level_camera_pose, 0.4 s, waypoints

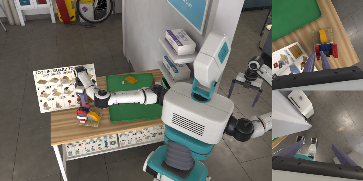R 635 943 1069, 0 100 0, 84 0 -54, 128. L -331 1128 1236, 0 100 0, -14 0 -99, 24. Base. Camera 1246, 1 64 77, 100 -2 0
R659736517500600500584500446128 L417782559500600500486500401024 B500500500

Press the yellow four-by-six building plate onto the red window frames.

L424776567499600500481500402064
